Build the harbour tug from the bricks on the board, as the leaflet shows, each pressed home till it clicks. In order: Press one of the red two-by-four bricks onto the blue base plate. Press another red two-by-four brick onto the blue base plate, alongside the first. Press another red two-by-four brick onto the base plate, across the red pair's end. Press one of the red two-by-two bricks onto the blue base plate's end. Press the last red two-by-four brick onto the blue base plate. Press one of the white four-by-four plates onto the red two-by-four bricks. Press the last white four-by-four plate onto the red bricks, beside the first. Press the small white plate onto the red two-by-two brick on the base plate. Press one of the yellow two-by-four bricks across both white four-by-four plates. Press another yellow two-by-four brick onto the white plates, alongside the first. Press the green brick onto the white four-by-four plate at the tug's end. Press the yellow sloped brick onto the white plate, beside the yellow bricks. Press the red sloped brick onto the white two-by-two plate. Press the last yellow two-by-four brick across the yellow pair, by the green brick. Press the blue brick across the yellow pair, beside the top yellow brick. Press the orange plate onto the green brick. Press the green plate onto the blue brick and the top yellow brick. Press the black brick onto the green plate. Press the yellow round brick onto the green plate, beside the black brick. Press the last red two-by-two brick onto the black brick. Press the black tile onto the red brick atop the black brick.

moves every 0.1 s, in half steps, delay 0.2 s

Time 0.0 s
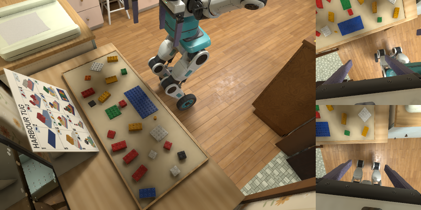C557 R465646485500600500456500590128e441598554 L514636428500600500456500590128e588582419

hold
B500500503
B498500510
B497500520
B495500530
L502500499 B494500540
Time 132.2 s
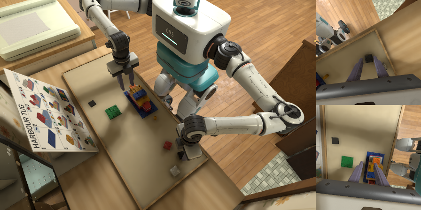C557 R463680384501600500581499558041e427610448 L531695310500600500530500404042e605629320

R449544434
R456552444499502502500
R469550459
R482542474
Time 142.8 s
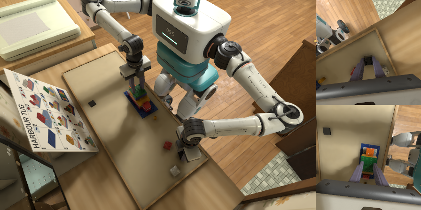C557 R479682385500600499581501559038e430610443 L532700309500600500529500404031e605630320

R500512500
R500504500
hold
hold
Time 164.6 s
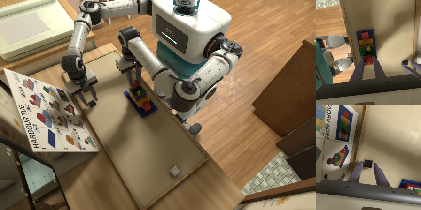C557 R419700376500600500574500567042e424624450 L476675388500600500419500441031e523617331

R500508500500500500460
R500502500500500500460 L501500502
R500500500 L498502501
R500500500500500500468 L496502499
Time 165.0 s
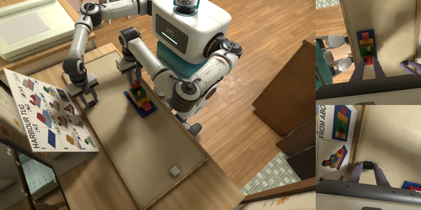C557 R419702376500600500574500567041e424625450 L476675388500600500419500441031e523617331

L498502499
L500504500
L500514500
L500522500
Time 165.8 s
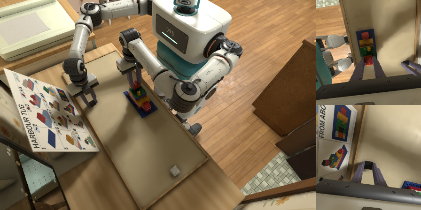C557 R419702376500600500574500567031e424625450 L476676388500600500419500441031e523618331

hold
hold
L500502500500500500510
hold
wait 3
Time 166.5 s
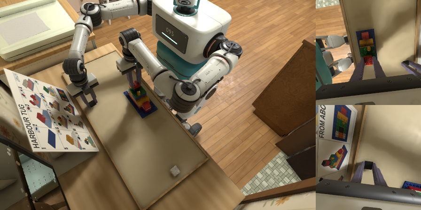C557 R419702376500600500574500567031e424625450 L476676388500600500419500441031e523618331

hold
L500496500
L500478500
R500496500 L501462498
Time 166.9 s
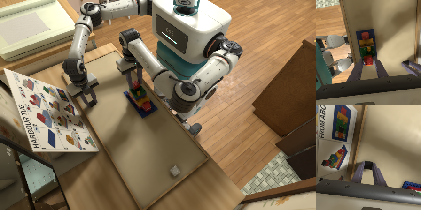C557 R419702376500600500574500567031e424625450 L476677388500600500419500441041e523618331

R500480500 L514462483
R502462501 L527472467
R520450504 L546484444
R540448509500502500500 L561494427500500500539
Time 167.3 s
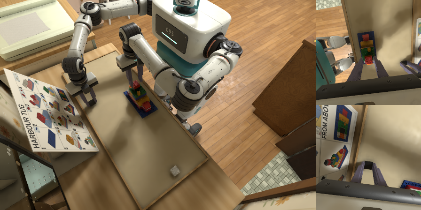C557 R418699376500600500574500567031e424624450 L478670386500600500419500441041e525615330

R562448512500504500500 L570504420
R579450518502506499500 L570510420
R586450520502506499500 L568514421
R587450519 L567516419e604512472
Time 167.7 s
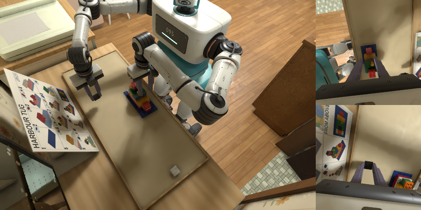C557 R431687379499600499576501565031e423617454 L493669368499600500419499441066e547618317

R590452521501504498500 L567516419
R589452519501506498500 L568514421
R589454519e514462490 L563514426
R589456519501504498500 L556514437
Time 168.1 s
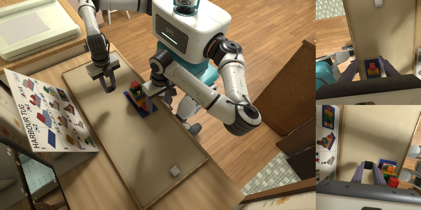C557 R451676383499600499578501562031e424610454 L508673351499600500419500441080e571622313

R587466519501504498500 L542510452
R583478519502504499500 L526506467
R565494514500504500500 L512502484
R545506511
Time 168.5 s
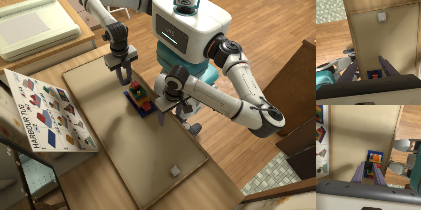C557 R467669387500600500580500560031e427604451 L517675340500600500419500441080e585624314

R523512506
R507514502
R499512498
R499508498
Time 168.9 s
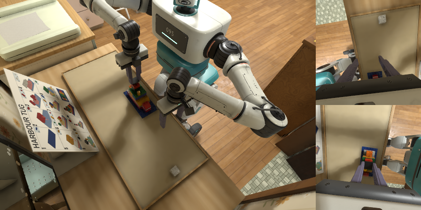C557 R476670389500600500581500559031e429603448 L518675339500600500419500441080e587624314

R500506500
hold
hold
hold
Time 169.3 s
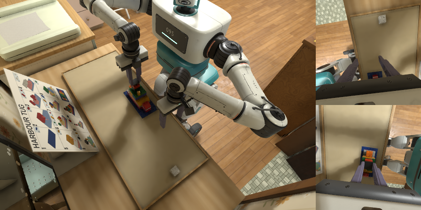C557 R476671389500600500581500559031e429604447 L518675339500600500419500441080e587624314

hold
R500502500
R500504500
R500506500
R500506500
hold
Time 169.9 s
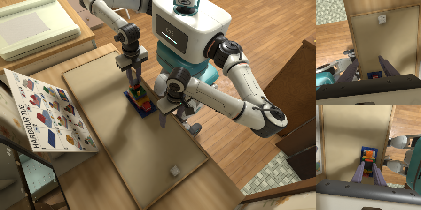C557 R476672389500600500581500559031e429604447 L518675339500600500419500441080e587624314

R499500502
R498500501
R499500498
R501502498
R504502499
R502502499
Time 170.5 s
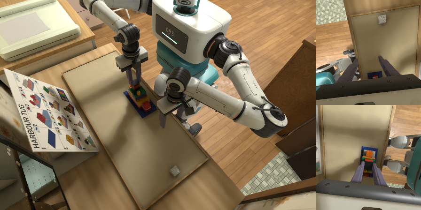C557 R476672389500600500581500559031e429604447 L518675339500600500419500441080e587624314

R500504500
R500514500
R500524500
R500524500
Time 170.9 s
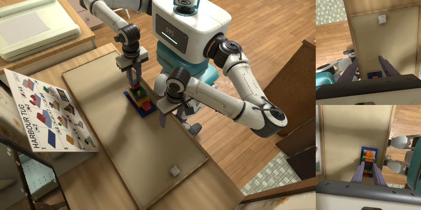C557 R476673389500600500581500559031e429605447 L518675339500600500419500441080e587624314

hold
R500518500
R500514500
R500512500
hold
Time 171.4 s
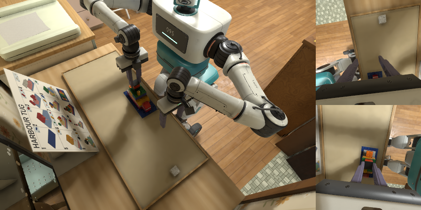C557 R476673389500600500581500559031e429605447 L518675339500600500419500441080e587624314

hold
R500512500502500499510
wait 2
R500512500500500500500
hold
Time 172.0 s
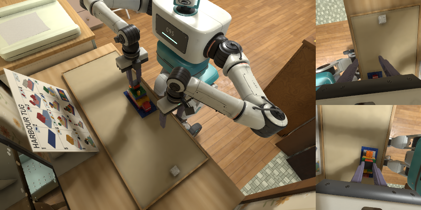C557 R476673389500600500581500559031e429605447 L518675339500600500419500441080e587624314

hold
R500490500
R500474500
R492466509
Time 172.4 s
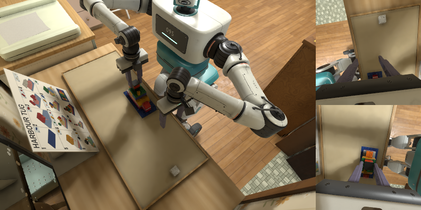C557 R476674389500600500581500559041e429605447 L518675339500600500419500441080e587624314

R480468523
R465474544500500500539
R450482561
R442486570e472500588
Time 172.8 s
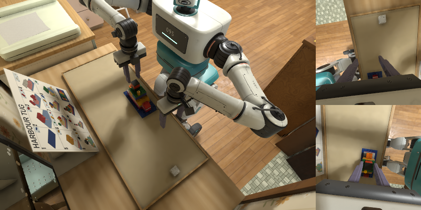C557 R471667394500600500581500559041e426603454 L518675339500600500419500441080e587624314

R439490573e476504593
R441492568e483510587
R450492561e488514577
R458492548e493512561
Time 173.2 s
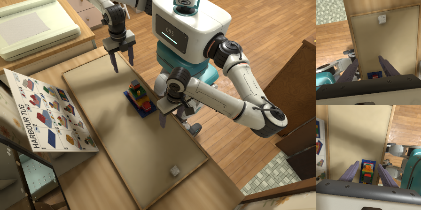C557 R458665409500600499581501559080e421604474 L518675339500600500419500441080e587624314

R471496534e498506542
R483498520
hold
hold
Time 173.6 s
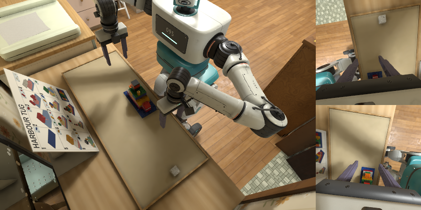C557 R452664417500600499581500559080e420606485 L518675339500600500419500441080e587624314

R500500500
hold
hold
hold
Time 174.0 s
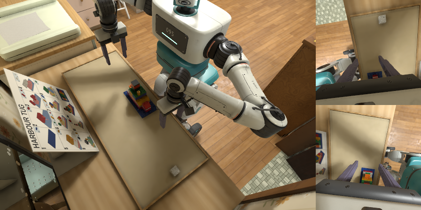C557 R452664417500600500581500559080e420606485 L518675339500600500419500441080e587624314

hold
hold
hold
hold
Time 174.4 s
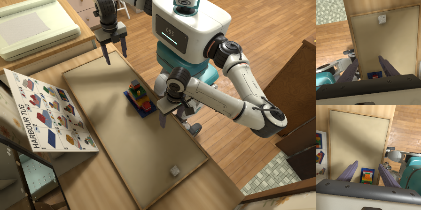C557 R452664417500600500581500559080e420606485 L518675339500600500419500441080e587624314

hold
hold
hold
hold
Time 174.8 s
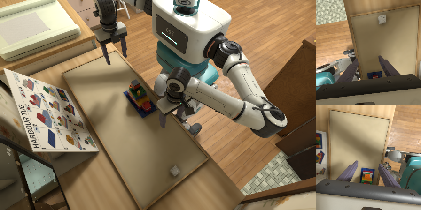C557 R452664417500600500581500559080e420606485 L518675339500600500419500441080e587624314

done
